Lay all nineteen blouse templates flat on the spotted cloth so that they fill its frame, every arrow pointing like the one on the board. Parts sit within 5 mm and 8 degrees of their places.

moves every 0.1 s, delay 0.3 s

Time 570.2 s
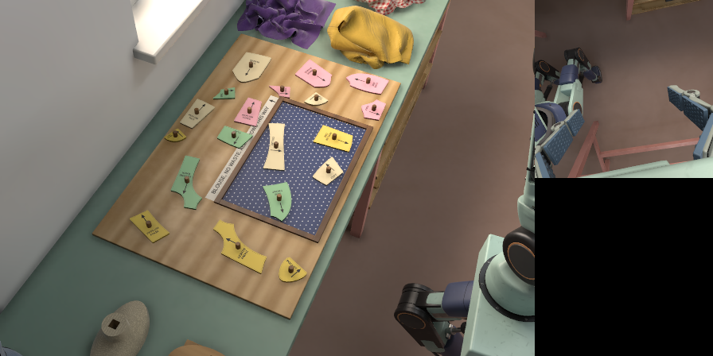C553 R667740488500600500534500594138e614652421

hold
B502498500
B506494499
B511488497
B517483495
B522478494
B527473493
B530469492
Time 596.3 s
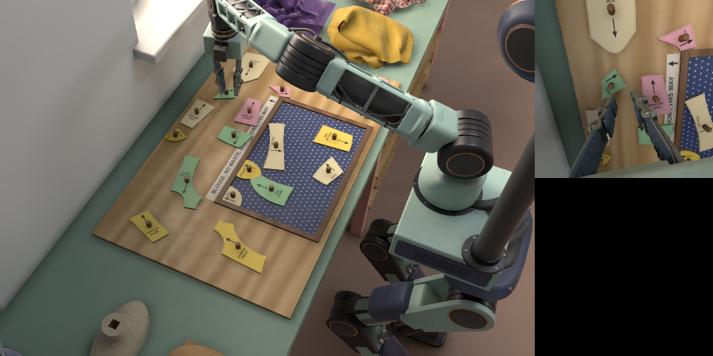C553 R477789545501600499597498474028e521703472

hold
hold
hold
hold
R499506500
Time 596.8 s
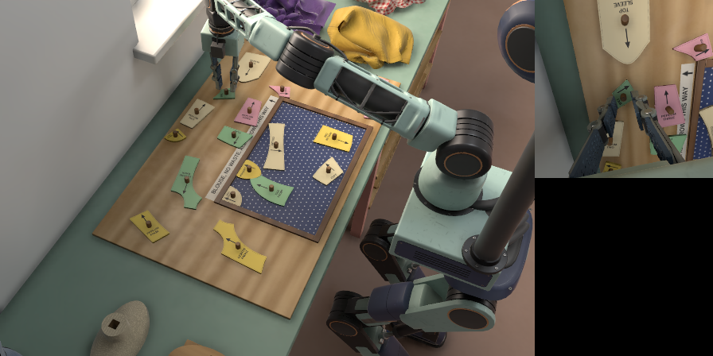C553 R476791548500600499597500474028e521706476

R499512499501500500500e495508498
R500511500
R500506500
hold
R500501499
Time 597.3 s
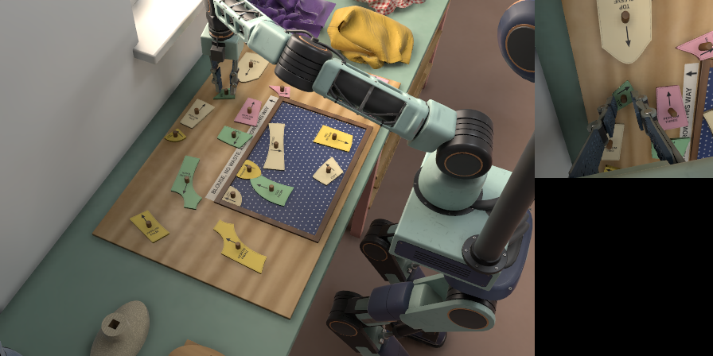C553 R475795548500600500596500474028e520708475

hold
hold
R500500500500500500472
hold
hold
hold
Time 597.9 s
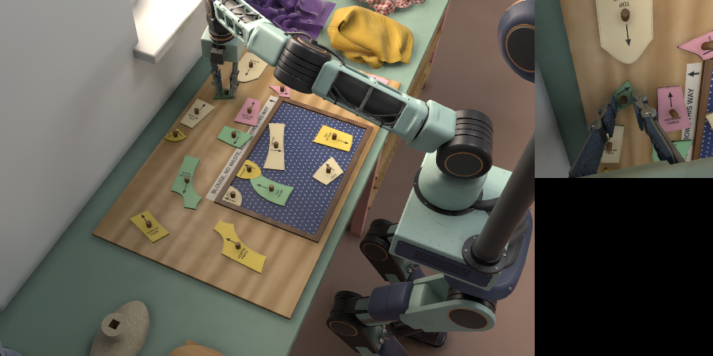C553 R475796548500600500597500474028e520708474

hold
hold
R500498500
R502490500500496500500
R506481498500489500500
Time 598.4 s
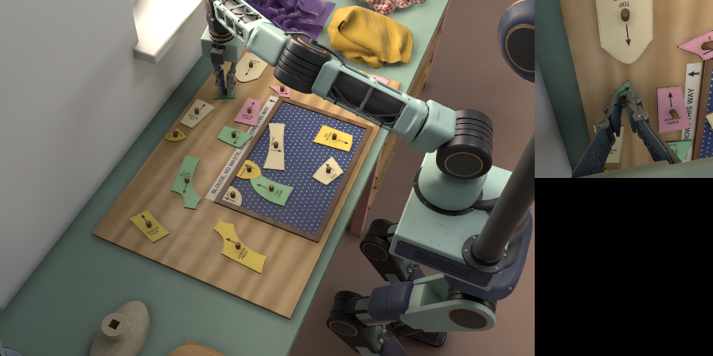C553 R475796548500600500597500474011e520708474

R514480495500475500500
R521484492500461500500
R527491491500451499500e509472488
R530497491500447499500e511473490
R530500490500445499500e514472493
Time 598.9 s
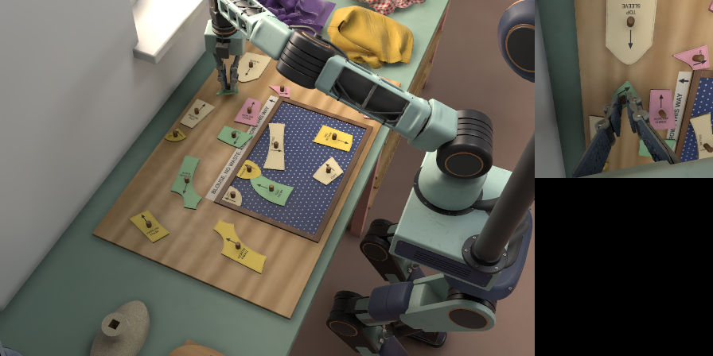C553 R480789546499600500600501502011e523697471

R531500491500444499500e517472496
R530500491500445499500e519473499
R530500491500445499500e521473502
R530499491500446499500e523473503
R530500491500445499500e524475505
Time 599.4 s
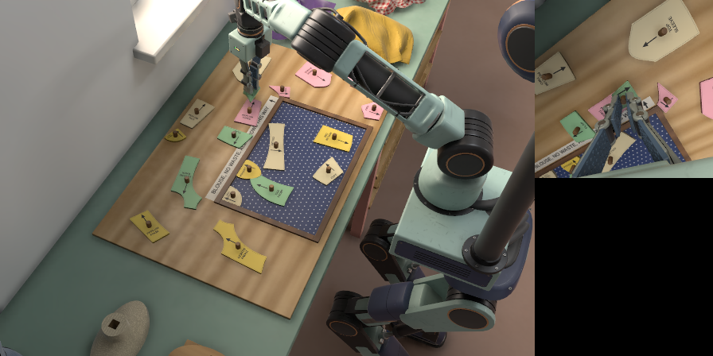C553 R496787541499600501551500586011e532682467

R530503491500446499500e524478507
R528507491499449500500e522483508
R521510494499461500500e515490508
R513511496500474499500
R506510498500487499500
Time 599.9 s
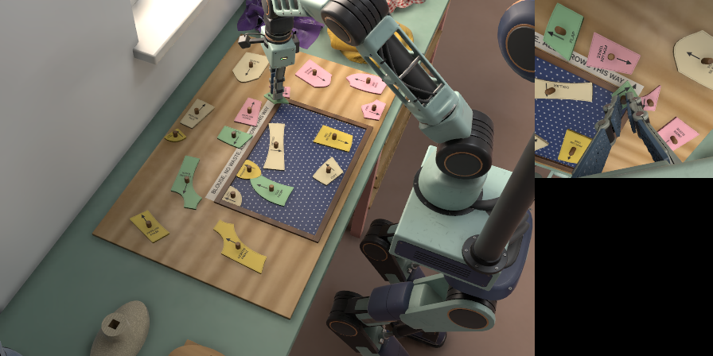C553 R512788536499600500453499588011e545669470

R502507499500496500500
hold
R500502500
hold
hold
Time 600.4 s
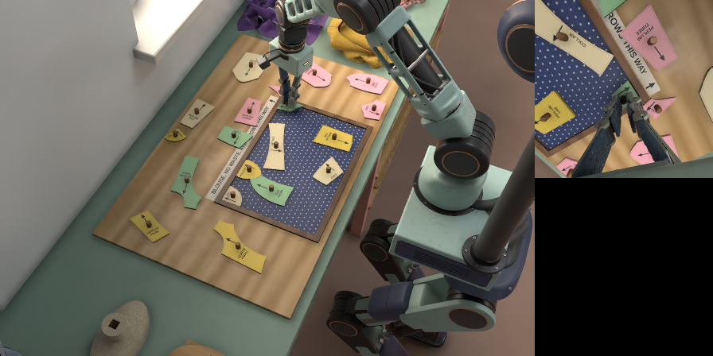C553 R517793534500600500426500567011e547668472

hold
R500503500
R500506501
R500506502
hold
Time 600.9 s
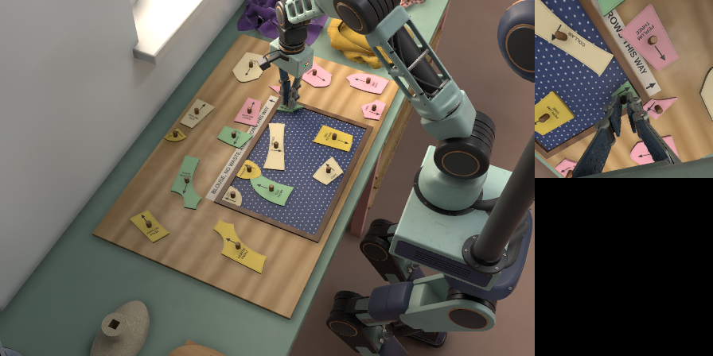C553 R517794534499600500426500568011e546668473

R500501501
hold
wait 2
R500499500500500500517
hold
hold
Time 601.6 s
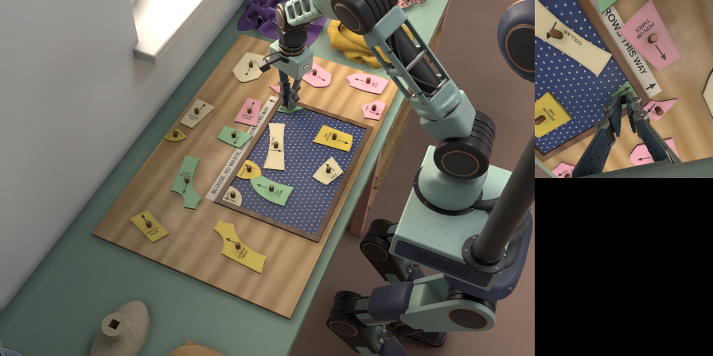C553 R517795535499600500426500568011e546669474

hold
hold
hold
R500495500
R500486500
R500481499
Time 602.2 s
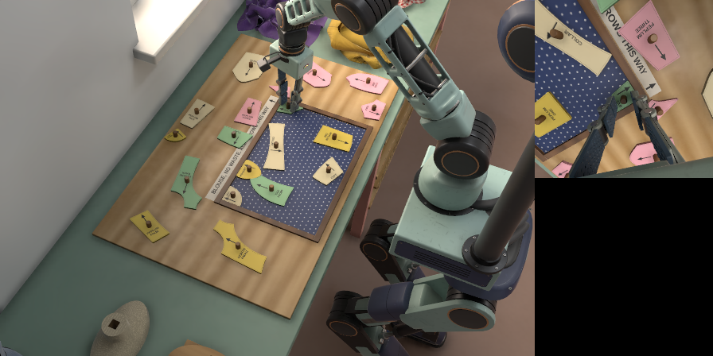C553 R517795535499600500426500568028e546669474

R502483498
R507489493
R516495485500501500500
R527499475500502500500
R537500466500502500500
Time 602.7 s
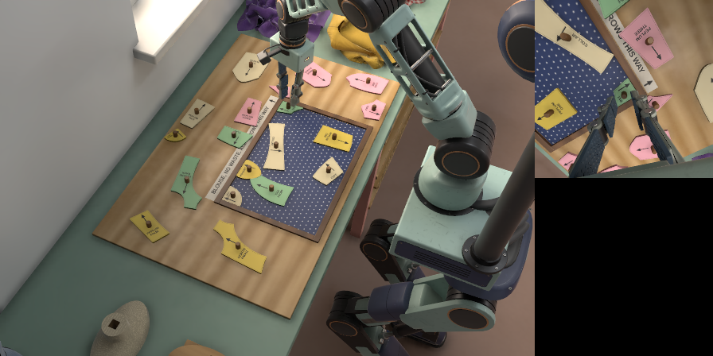C553 R518788534499600500426500568028e550665470

R542500461500502499500e529478478
R543500460500502499500e531480478
R536502465e528484484
R527504475499501499500e519490491
R516507485499501499500
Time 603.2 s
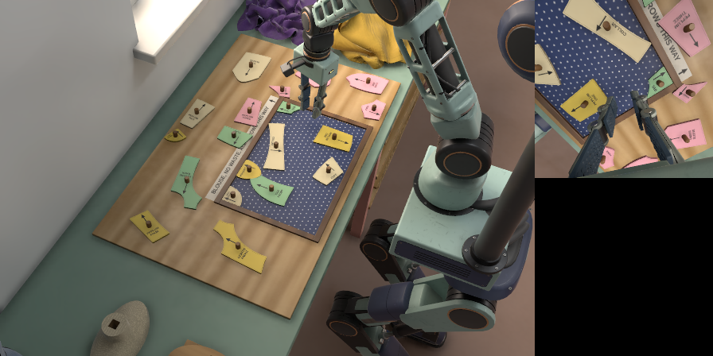C553 R536787518499600501429499570028e564653460

R507510494
R502509499
hold
hold
hold
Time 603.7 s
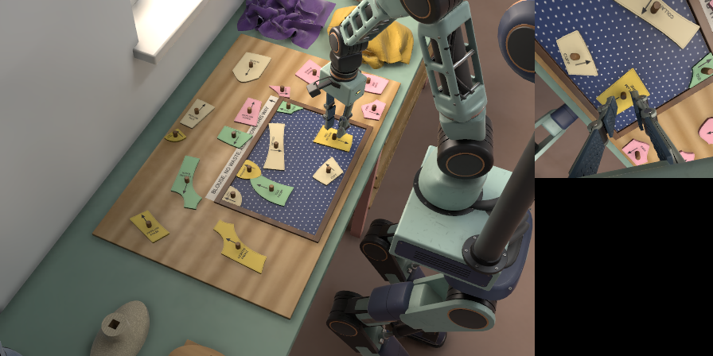C553 R546791508499600500430499571028e569651459

R499506500
R500512500
R500511500
R500506500
hold
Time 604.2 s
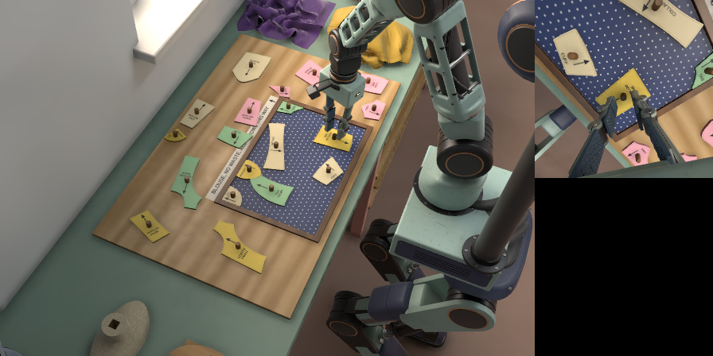C553 R546793508500600500430500571028e566653460

hold
hold
R500500500500500500472
hold
hold
hold
